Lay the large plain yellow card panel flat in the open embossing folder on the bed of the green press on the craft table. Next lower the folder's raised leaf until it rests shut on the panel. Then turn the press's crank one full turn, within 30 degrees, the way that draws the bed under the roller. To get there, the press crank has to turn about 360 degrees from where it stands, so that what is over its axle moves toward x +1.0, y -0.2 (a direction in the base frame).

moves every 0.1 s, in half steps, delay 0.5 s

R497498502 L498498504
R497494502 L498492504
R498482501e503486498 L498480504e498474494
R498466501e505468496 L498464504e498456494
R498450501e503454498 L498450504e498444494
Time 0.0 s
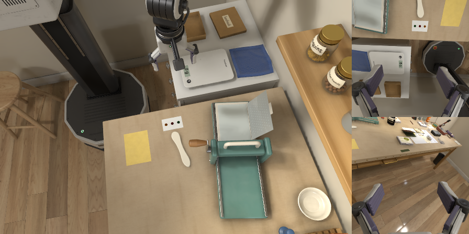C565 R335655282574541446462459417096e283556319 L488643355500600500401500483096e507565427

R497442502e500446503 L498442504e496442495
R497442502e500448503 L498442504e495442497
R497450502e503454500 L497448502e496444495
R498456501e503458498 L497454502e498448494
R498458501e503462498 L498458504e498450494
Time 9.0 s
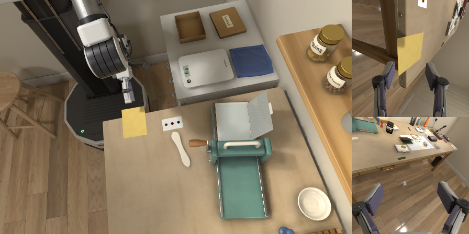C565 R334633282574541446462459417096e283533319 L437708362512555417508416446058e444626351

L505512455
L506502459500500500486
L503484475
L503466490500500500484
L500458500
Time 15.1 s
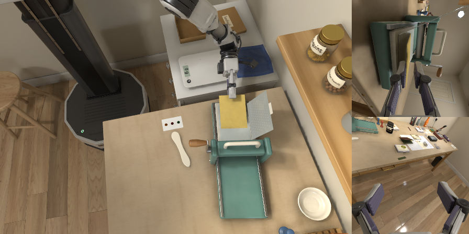C565 R335633282574541446462459417096e283533319 L536700358500524403500403476020e493622398

L498494537502498499486
L500474536509498498500
L499456518517500499473
L498456491526502500500
L497468467531502501492
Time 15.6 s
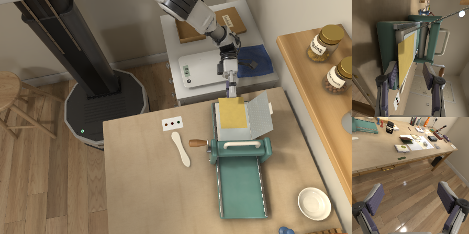C565 R335633282574541446462459417096e283533319 L536702359500524403500403476050e492626400

L497486454534502501500
L496498450536502500486
L498504446536502500500
L499504447536502500500
L498502453533500500500
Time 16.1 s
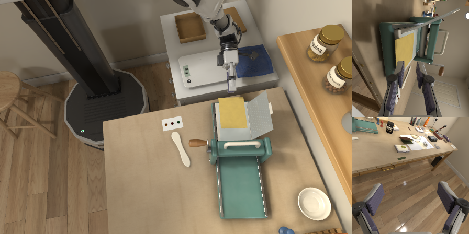C565 R335633282574541446462459417096e283533319 L537696362501537407500407463020e502604397

L499500463526500500500
L498498478516500500500
hold
hold
hold
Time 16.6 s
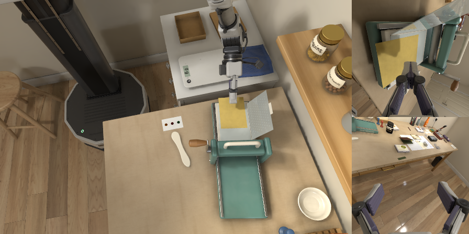C565 R335633282574541446462459417096e283533319 L536696349500564423500423436000e505588392

L498514497
L497530492
L495534494
L496524495
L496512488
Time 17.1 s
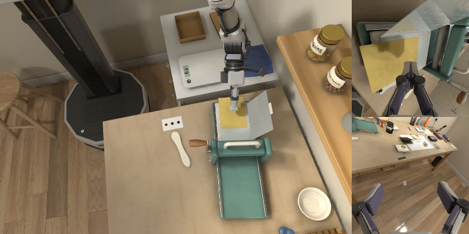C565 R335633282574541446462459417096e283533319 L537697345500571429500429429000e504586390

L498502478
L498502468
R500500500 L498502466
L498502466
L498500468
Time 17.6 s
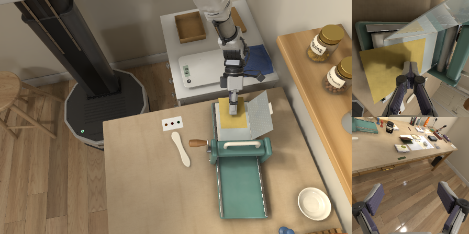C565 R335633282574541446462459417096e283533319 L536703343500571429500429429000e501594385

L498488478
L499474493502498499500
L501462502507492499500
L498456504510486500500
L497468502
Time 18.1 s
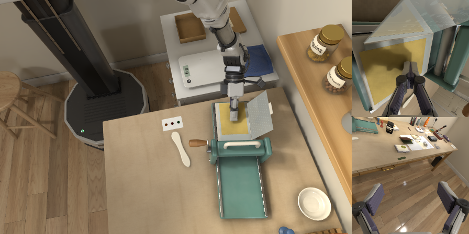C565 R335633282574541446462459417096e283533319 L536703336500571429500429429000e498596381

L496486501503496500500
hold
hold
hold
hold
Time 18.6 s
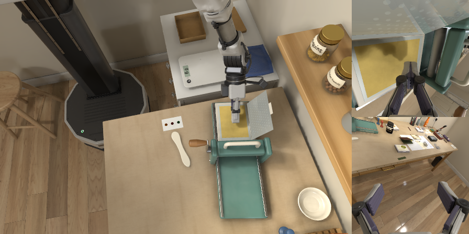C565 R335633282574541446462459417096e283533319 L537696334505574433505433426000e501585383

hold
L498494504
hold
hold
hold
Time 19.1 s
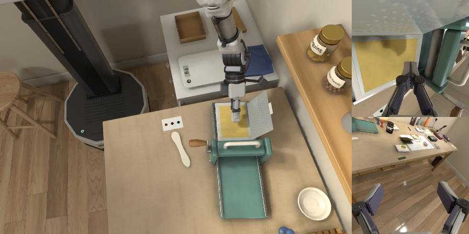C565 R335633282574541446463459417096e283533319 L537696333505575434506433426000e501584383

L503492500503506490500
L508486501507512479500
L512482503512516473500
L512480503512518470500
L514480502514520469500
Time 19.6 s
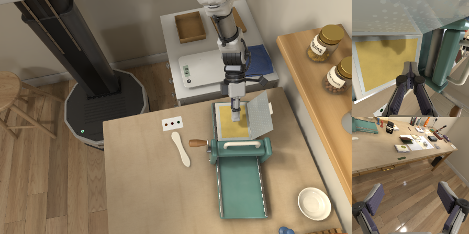C565 R335633282574541446462459417096e283533319 L537695334505575434506433426000e502584383

L514480502515520470500
L512482503516520472500
L512480503517520474516
L512482503517522474500
L512482503517524474519
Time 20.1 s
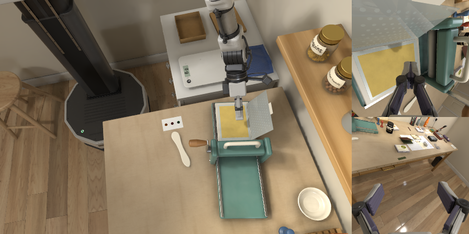C565 R335633282574541446462459417096e283533319 L540692334514578439480442421000e503578385

L511482501519524475500
L511480501520524477503
L511480501521524478500
L512482503521524478500
L511482501521524478500
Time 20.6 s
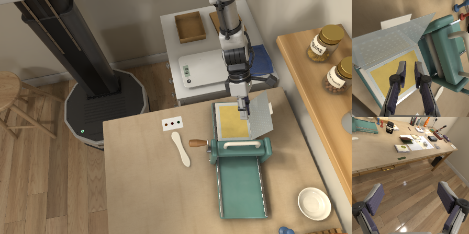C565 R335633282574541446462459417096e283533319 L544688334522582448453462420019e503573386

L510482503522524480505
L510482503524524481500
L508482504522524483503
L508484504522526483500
L508482504523526484500
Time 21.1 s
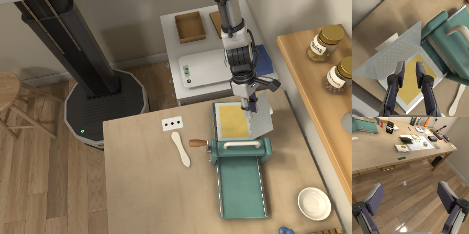C565 R335633282574541446462459417096e283533319 L548684334528586458431488429022e503569385

L508482504524526486503
L508482504526526487505
L507484505526526487500
L508484504526526487503
L508482504524526489500
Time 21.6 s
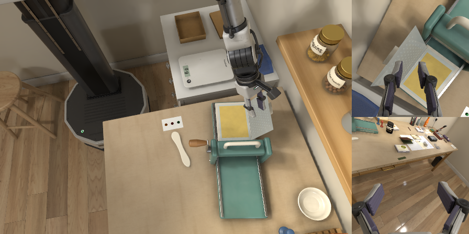C565 R335633282574541446462459417096e283533319 L552680334533589469416513447030e502567383

L508482504525526490500
L508482504525526490500
L510486503525526490503
L511502501522520493500
L513520500515514496500
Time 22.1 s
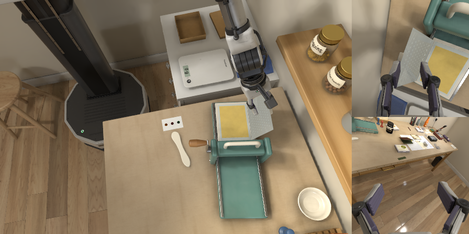C565 R335633282574541446462459417096e283533319 L555677334537591481409531473038e500565380

L512532499508508497500
L510532500
R497498502 L504520502
hold
hold
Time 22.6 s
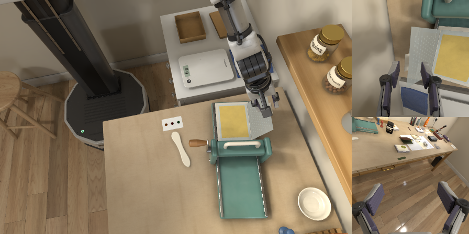C565 R335633282574541446462459417096e283533320 L559677334540591492408540498041e497569375

hold
hold
hold
L480494503499500498492
L461490505500498497487
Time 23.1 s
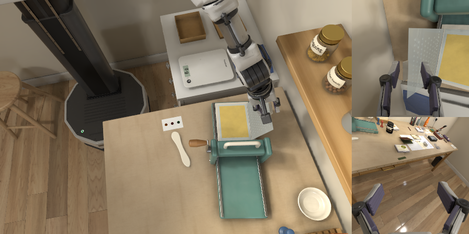C565 R335633282574541446462459417096e283533320 L561682334541591492409541500041e496575372

L448484505501498494500
L444484503501500494493
L443488502499502493500
L442494505500500490496
L444498503500500490500
L446502502500500487496
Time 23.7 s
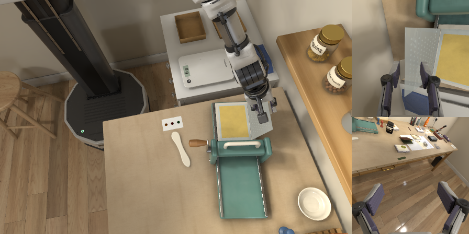C565 R335633282574541446462459417096e283533320 L556681334542590493409542499028e496570373

L446510502500500484500
L447516504499500483500
L451520503499500483500
L454526503499500483500
L460530504499500483500
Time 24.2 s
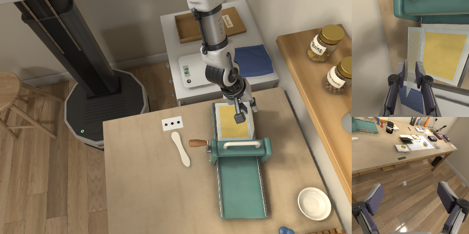C565 R335633282574541446462459417096e283533320 L543680334549587492413549500017e494563370

L464532503500500484500
L471532502500500487500
L476530501500500487500
L480526503500500490500
L484524502500500490500
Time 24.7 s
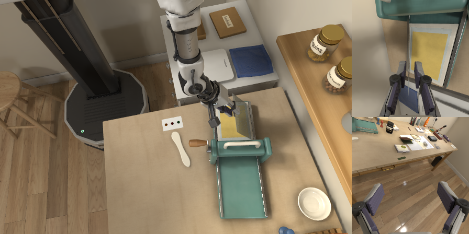C565 R335633282574541446462459417096e283533320 L530685334562578492422562500016e485569359

L487522503499500493500
L490522503501500494500
L491520502499500496500
L491518502499500496500
L490514503
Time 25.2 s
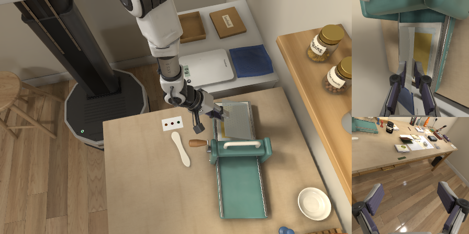C565 R335633282574541446462459417096e283533320 L524693334570571492429570500016e477579352

L487512503500500497500
L484508502
L480504500
L476500501
L474498503
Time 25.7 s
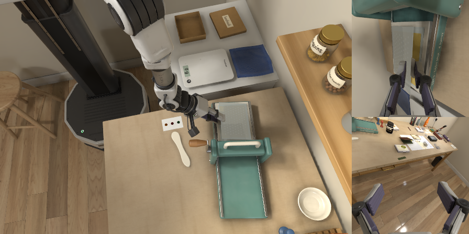C565 R335633282574541446462459417096e283533320 L522699334574567492433574500016e472586349

L484496502
hold
hold
hold
hold
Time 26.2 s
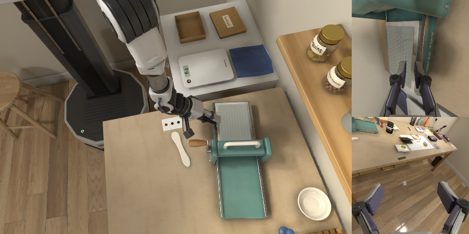C565 R335633282574541446462459417096e283533320 L517701334574567492433574500016e468587347

hold
L500500500
hold
hold
hold
L486472501505508503503
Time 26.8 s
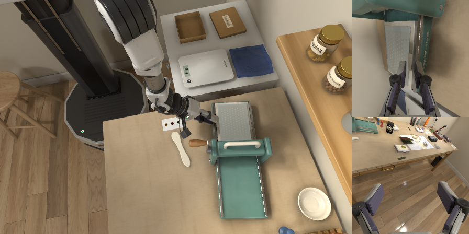C565 R335633282574541446462459417096e283533320 L516701334574567492433574500016e468587347

L473448498513516507507
L462430494519524508500
L458426492522528508505
L459428489523530507500
L463434486522532505504
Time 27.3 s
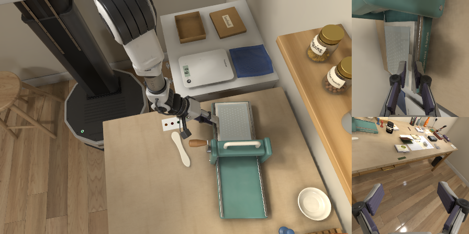C565 R335633282574541446462459417096e283533320 L515700334574567492433574502019e469585347

L466442483520534502500
L468448479518534501505
L471454479516534498500
L473458478515534496504
L476464476516536495500
